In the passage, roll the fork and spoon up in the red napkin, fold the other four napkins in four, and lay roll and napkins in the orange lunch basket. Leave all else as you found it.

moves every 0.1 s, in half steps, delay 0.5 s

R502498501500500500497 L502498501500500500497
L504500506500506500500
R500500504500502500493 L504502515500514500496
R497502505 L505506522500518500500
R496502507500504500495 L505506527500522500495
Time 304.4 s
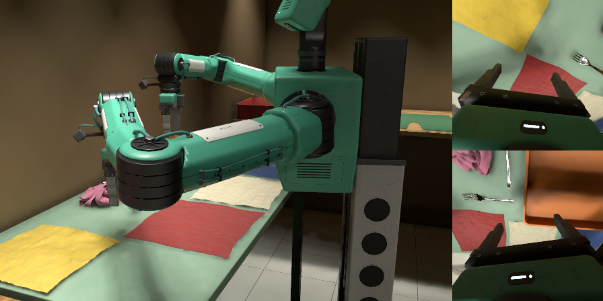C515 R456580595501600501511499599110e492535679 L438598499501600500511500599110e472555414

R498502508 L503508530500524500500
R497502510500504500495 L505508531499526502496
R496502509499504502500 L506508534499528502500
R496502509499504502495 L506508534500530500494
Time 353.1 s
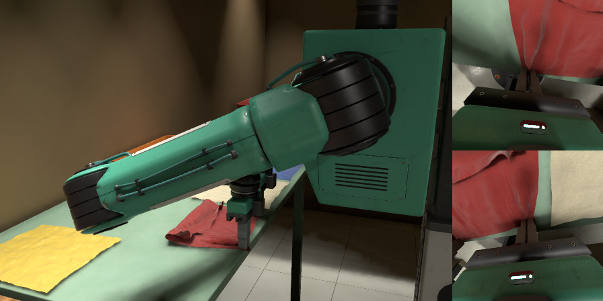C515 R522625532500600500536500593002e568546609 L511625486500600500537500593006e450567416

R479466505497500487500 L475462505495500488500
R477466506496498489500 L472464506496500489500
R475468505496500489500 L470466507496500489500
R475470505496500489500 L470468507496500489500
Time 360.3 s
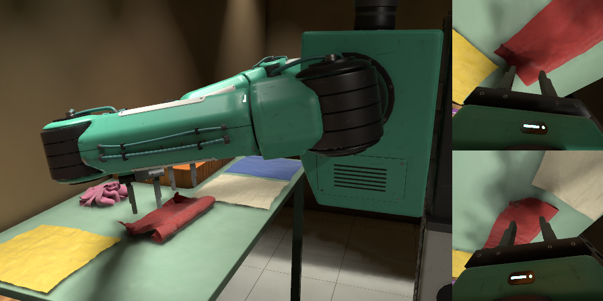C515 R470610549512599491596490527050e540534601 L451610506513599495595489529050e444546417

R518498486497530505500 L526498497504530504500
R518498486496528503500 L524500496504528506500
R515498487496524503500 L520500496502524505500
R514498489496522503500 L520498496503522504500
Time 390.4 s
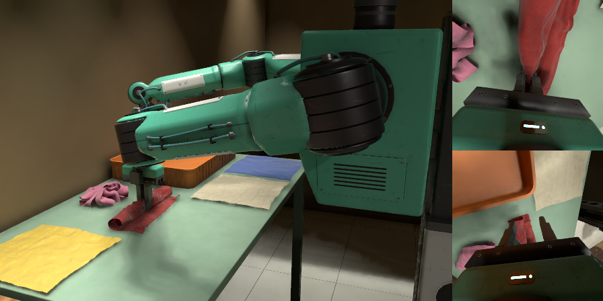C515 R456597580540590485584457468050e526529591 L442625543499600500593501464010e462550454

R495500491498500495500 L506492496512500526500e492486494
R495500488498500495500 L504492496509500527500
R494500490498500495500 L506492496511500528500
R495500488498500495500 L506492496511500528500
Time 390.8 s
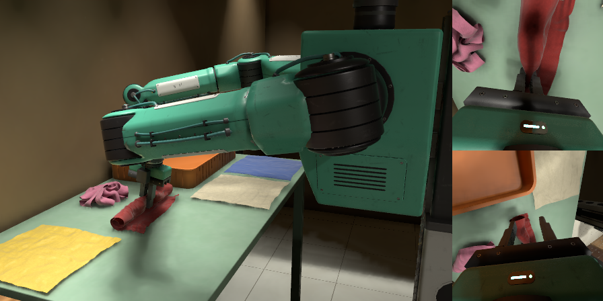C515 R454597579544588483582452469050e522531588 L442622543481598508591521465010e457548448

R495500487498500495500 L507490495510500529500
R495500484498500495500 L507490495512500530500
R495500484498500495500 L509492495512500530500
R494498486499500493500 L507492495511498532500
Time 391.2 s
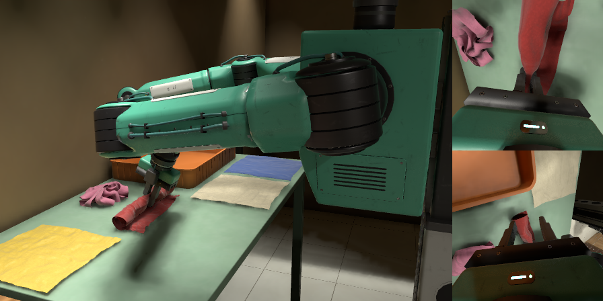C515 R453598577549585481580448469050e518532584 L443620543462591515585541467010e455544446

R492498485498500495500 L509490495512500530500e508500515
R494500486498500495500 L509490495512500530500
R495500484498500495500 L509488495512500530500
R495498484498500495500 L511490496511500528500
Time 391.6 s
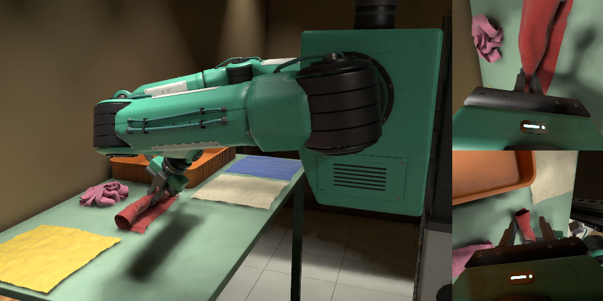C515 R451598575552583480578445470050e514534580 L444619542446581521576559471010e454543445

R495498484498500495500 L509490495511500528500
R496500485498500495500e475504461 L508490493509498527500
R496500485e474498463 L510490494509500527500
R495498487499498497500e473496460 L509490495510500525500e512524508
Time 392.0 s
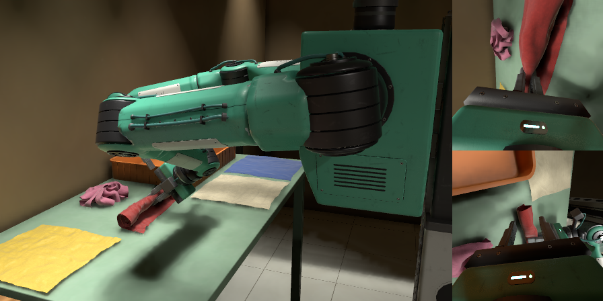C515 R449599573555581479575441471050e509535575 L446618542429564528560576477010e456544448

R497498487500498496500e474500458 L507492495509500522500e510540498
R497496487500500496500e476502459 L507494495506498519500e509540495
R498496490e479500461 L507492495507498517500e509532500
R500498491498500499500e480504463 L508492497506500514500e507526499
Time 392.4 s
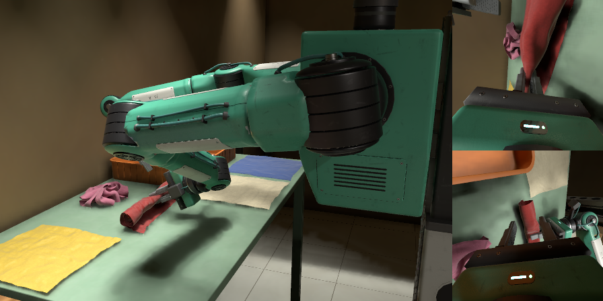C515 R447599570559577477572436472050e505536570 L447616541416543533540590485010e458546451

R500496491e482508464 L506494496505502513500e504522497
R501496494500500500500 L502494496503500508500
hold
hold
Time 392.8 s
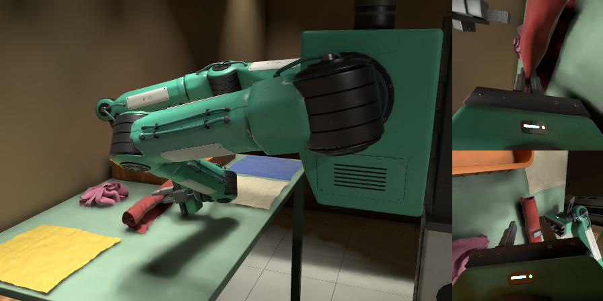C515 R445599568562575477570434473050e501535563 L449615540410527535525596491010e460552452

hold
hold
R506496496 L502498496
R509496495
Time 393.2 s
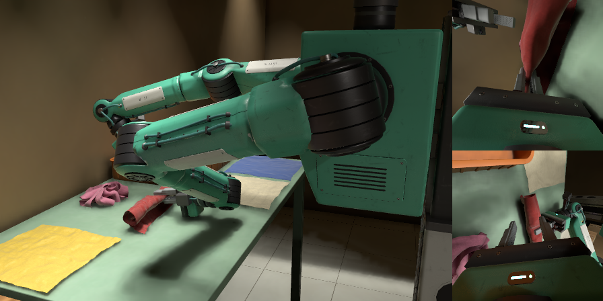C515 R444599567562575476570433474050e499534559 L450614540408517535516598494010e462556451

R509496495
hold
hold
R514508467499500497508
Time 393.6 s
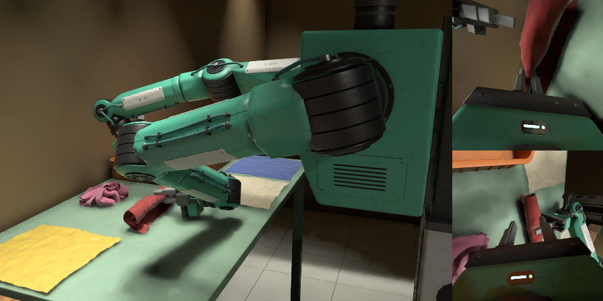C515 R445599567562575476570433474050e499534559 L450614540408517535517598494010e462556452

R524518438498500495500
R531524433498502495500
R531524442500502496500
R530524461
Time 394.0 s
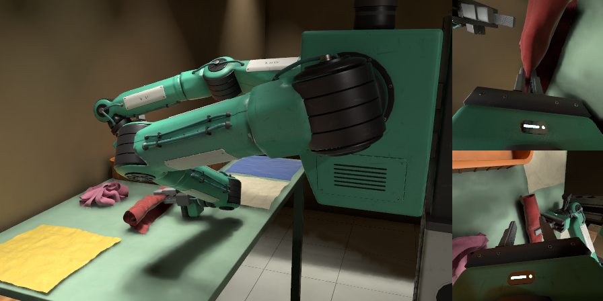C515 R445599567562575476570433474050e499532561 L450614540408518535517598494010e462556452

R527524478499500497500
R527524486
R526524488e504508506
R523520489e500508504
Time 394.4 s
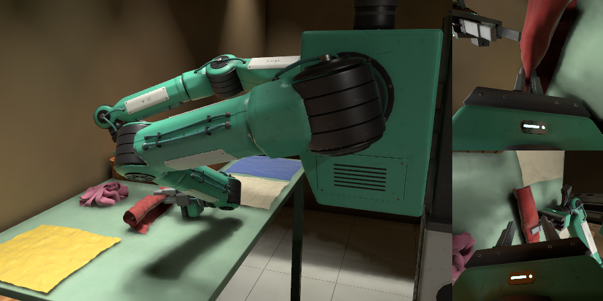C515 R449603557564572475568431474058e501531564 L450614540408518535517598494010e462556451

R519516489e499510502
R515514492e500510500
R514512494499500497500
R509506495
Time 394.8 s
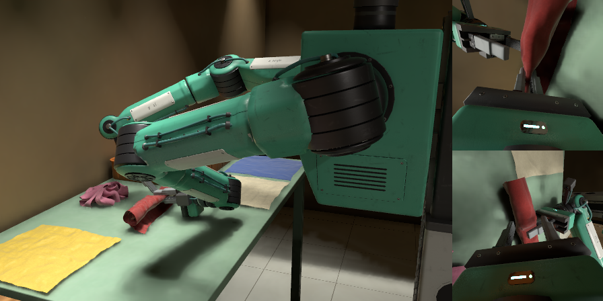C515 R455609551566571475566430474058e504531568 L450614540408518535517598494010e462556451

R504502496500500500500
hold
hold
hold
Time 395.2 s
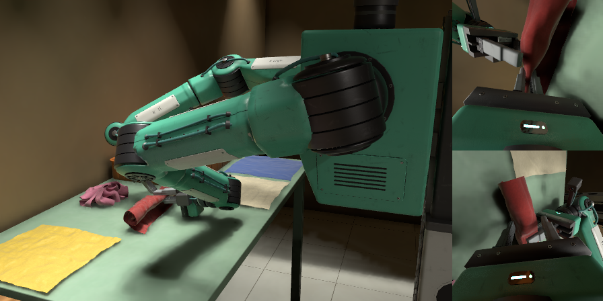C515 R458613549566571475566429474058e505531570 L450614540408518535517598494010e462556451

hold
R498498499
hold
hold
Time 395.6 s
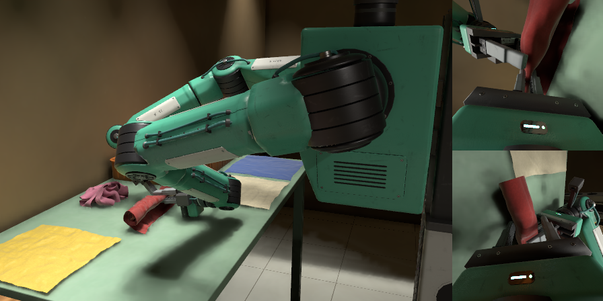C515 R459614549566570474565429475058e505532570 L450614540408518535517598494010e462556452

hold
R501496498500500500497
hold
R502498496500500500497
hold
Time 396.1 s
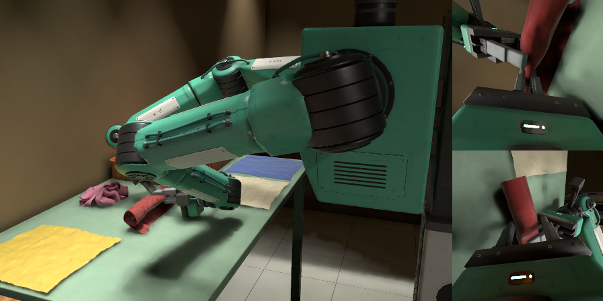C515 R459614549566570474566429475058e505532570 L450614540408518535517598494010e462556452

R504498497502500501497
hold
R501496498500500500497
hold
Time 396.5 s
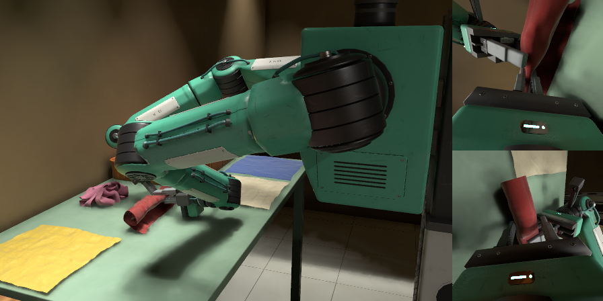C515 R459614549566570474566429475052e505532570 L450614540408518535517598494010e462556452

R501498498500500500497
hold
R504498497500500500497
hold
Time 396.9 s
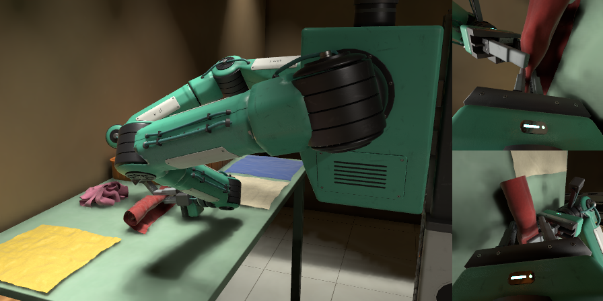C515 R459614549566571475566429474046e505532570 L450614540408518535517598494010e462556452

R502498496500500500497
R501498498
R501496498502500501497
hold
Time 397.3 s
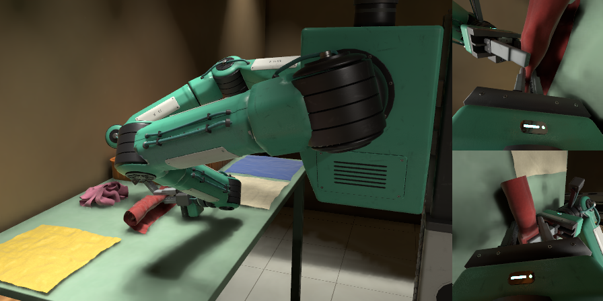C515 R459614549566570474566429475040e505532570 L450614540408518535517598494010e462556452

R504498497500500500497
hold
R501498498500500500497
hold
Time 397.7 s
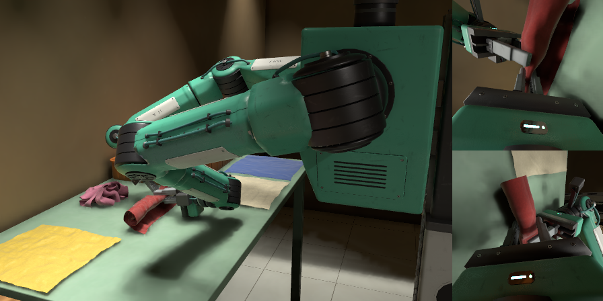C515 R459614549566570474566429475037e505533570 L450614540408518535517598494010e462556452

R502496496500500500497
hold
hold
hold
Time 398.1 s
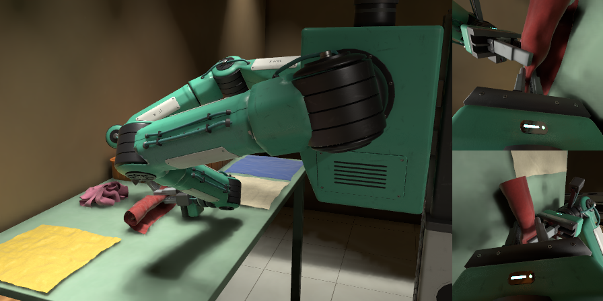C515 R459614549566570474566429475031e505532570 L450614540408518535517598494010e462556452

R501498498500500500497
hold
R504498497500500500497
hold
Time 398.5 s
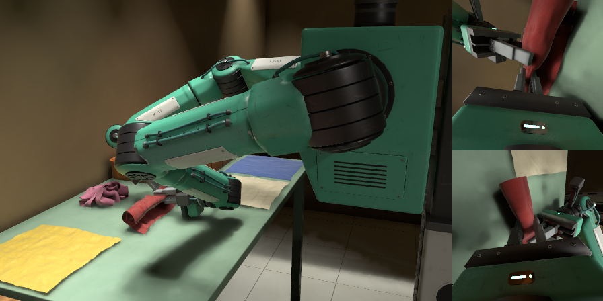C515 R459614549566570474566429475025e505532570 L450614540408518535517598494010e462556452

R504496497502500501497
hold
R501498498500500500497
hold
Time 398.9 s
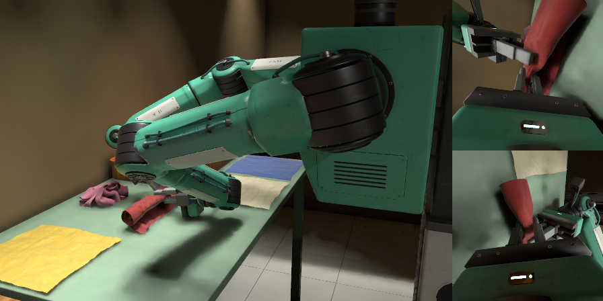C515 R459614549566570474566429475019e505533570 L450614540408518535517598494010e462556452

R501498498500500500497
hold
hold
L501494498500500500496
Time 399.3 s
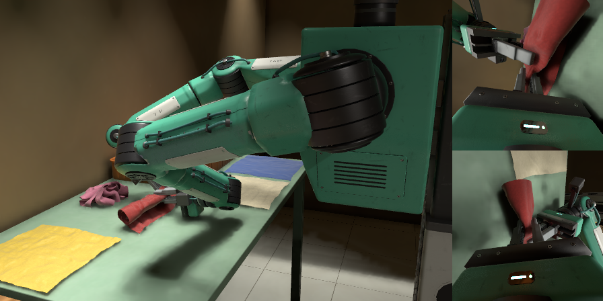C515 R459614549566571475566429474016e505532570 L450614540408518535517598494009e462556452

L501496498500500500508
R502500496502500501497 L504498497500500500497
R502498496
hold
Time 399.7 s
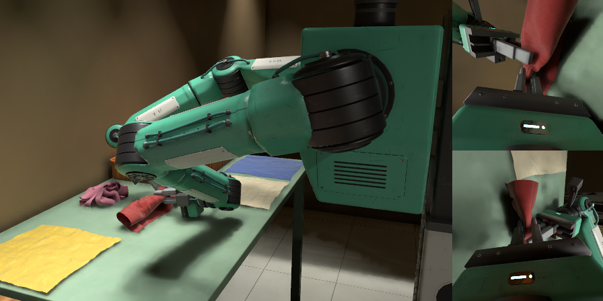C515 R459614549566570474566429475015e505532570 L450614540408517535516598494009e462556452

L501498498
hold
hold
L501498498500500500505
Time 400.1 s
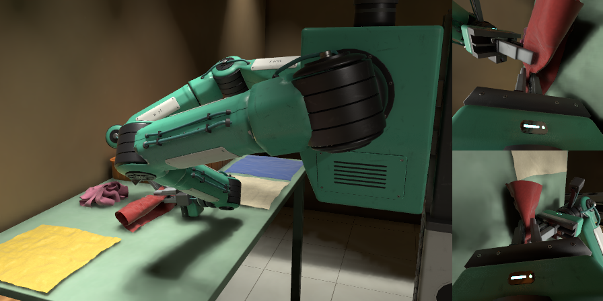C515 R459615549566570475566429474013e505533570 L450614540408517535516598494006e462556452

hold
R502496496500500500497
L502496496500500500497
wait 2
L501498498500500500517
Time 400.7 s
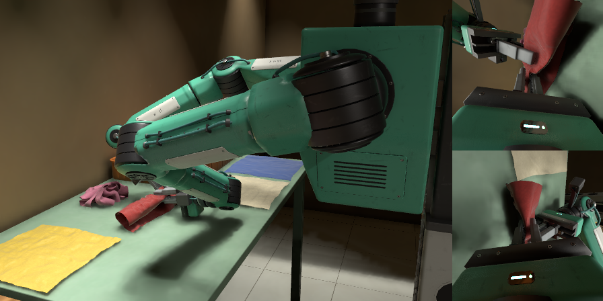C515 R459614549566571475566429474011e505532570 L450614540408517535516598494011e462556452

hold
hold
hold
hold
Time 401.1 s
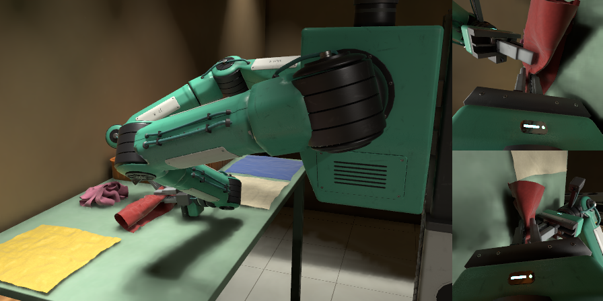C515 R459614549566570475566429475010e505532570 L450614540408518535517598494009e462556452

L502498496
L507498495
L521496488
L535492484499500497500
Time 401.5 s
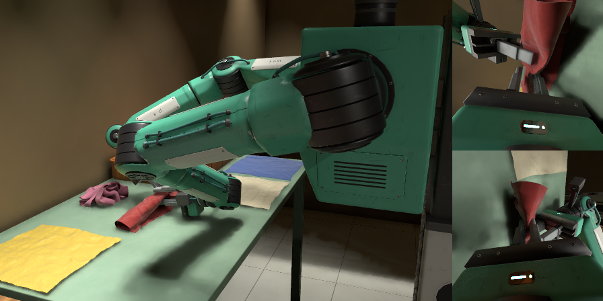C515 R459614549566570475566429474010e505532570 L450614540408518535517598494026e462556452

L538490481
L534488481498500495500
R501498498 L522486482497500492500
R501498498501500503500 L510480480495500488500e483480485
R501498498502502505500 L502474474492500480500e471468472
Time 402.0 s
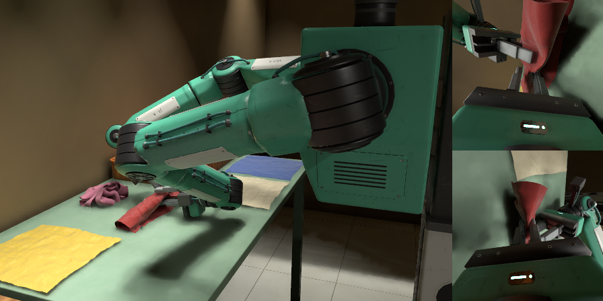C515 R459614549566571475566429474010e505532570 L452614539408518535517598494026e462556451

R501498498503502508500 L497468465491500473500
R499500497502500510500 L494466459489500468500
R499500497504500511500 L493466456488500465500
R499500497505500512500 L491474455487500467500
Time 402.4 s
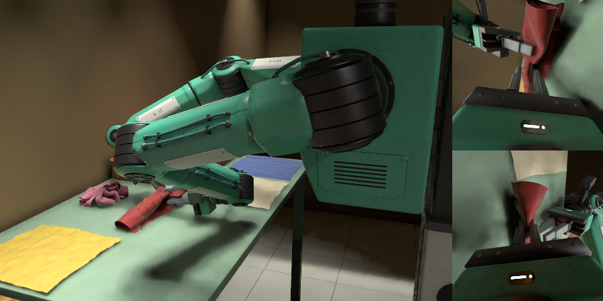C515 R459614549566571475566429474010e505532570 L459612536409522535521597492026e461556450

R498500499506500514500 L490484457486500469500
R498502499506500519500 L483490458486500469500e475480443
R497502501508500524500 L477492460487500467500e476476441
R496502503511500528500 L470494461488500465500
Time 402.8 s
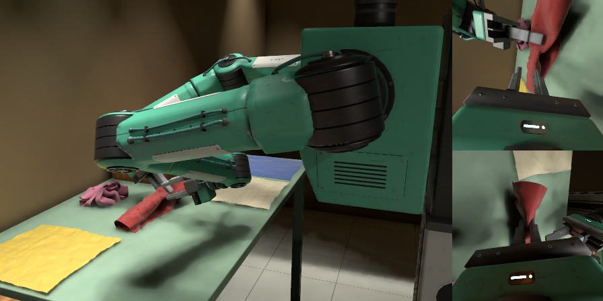C515 R459615549562574476569433473010e507530572 L458605529415541533539591485026e454549442

R495504502512500530500 L464494460488500465509
R496504500513500533500 L462496459487500467500
R495502502512500535500 L461496461488500470500
R495500502511500532500 L461496465490500471500
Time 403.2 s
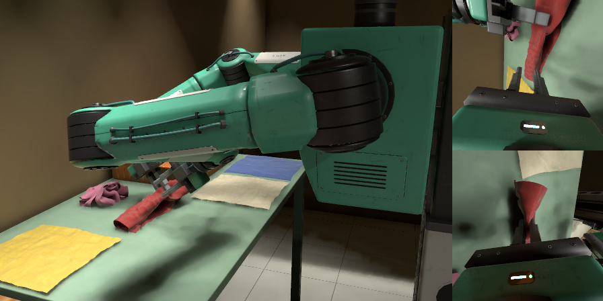C515 R458616549554582479576442470010e509526576 L455602520428564528559577476026e447544429

R496500500512500530500e522486520 L466496470491500473500
R496500500510502525500e522498520 L470496474491500478500
R496498500506502519500e518512518 L478496480493500483500
R498498499504500511500 L490498488495500491500
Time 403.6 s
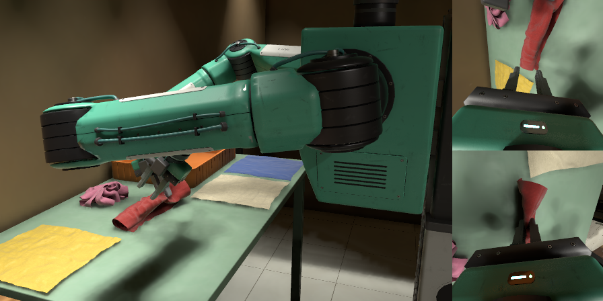C515 R457617550537592486585460466010e515520582 L449601513444580522575560471035e443540416

hold
R503498499
L501498498
hold
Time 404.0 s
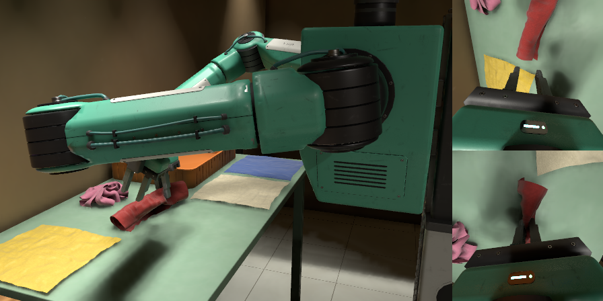C515 R456618550515599495592484464010e521515587 L441600506463591515585540467035e441539408

hold
hold
R503498499
hold
hold
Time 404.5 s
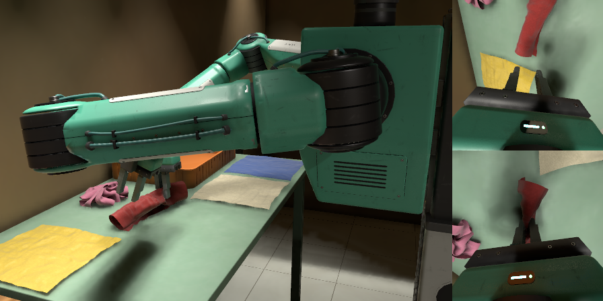C515 R455618551508600497593491463010e523516589 L439600504468594513587534465035e441538407

hold
R498498499500500504500
R496500500505500512500
R495500502508500520500
R493498501508500524500e513502511 L503498499
R492498503509500527500e517510515
R491502505511500528500e517516515
R489500504511500528500
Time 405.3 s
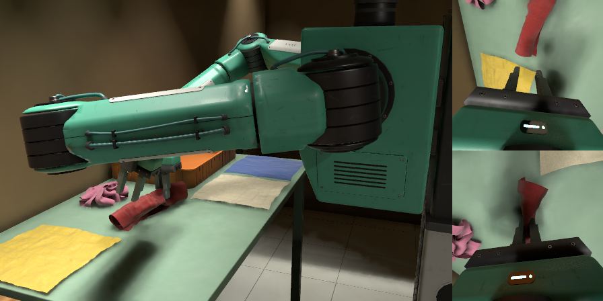C515 R455618551506600497593494463010e523516589 L439600504468594513587534465035e441538407

R492502503511500528500e513514511
R493506501510500525500e511522510
R496508500508500520500e509530509
R496510503505500516500e511530510
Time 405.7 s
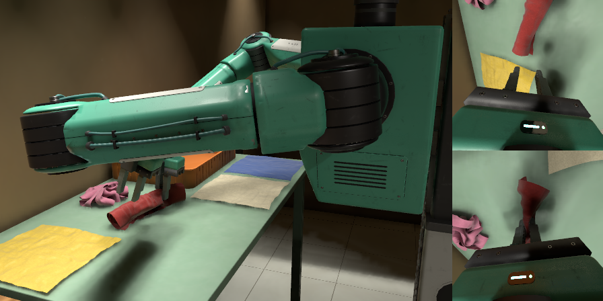C515 R453619552488599505592513464010e526516591 L439600505468594513587534465035e441538407

R503498499499500497500e494496495
Re490492493
hold
hold
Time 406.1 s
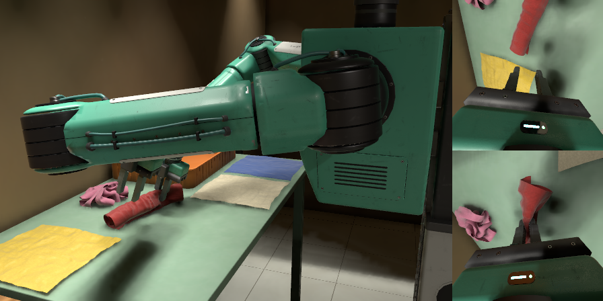C515 R451620552470594512588533465010e530518594 L439600505468594513587534465035e441539407

hold
hold
R504500497
R506500496500500500505
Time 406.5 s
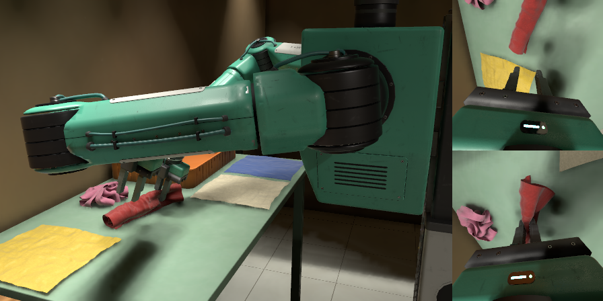C515 R451620552469594512588533466010e530519595 L439600505468594513587534466035e441539407

R509502495
R512502495500500500514
R512500495
R512498495500500500509
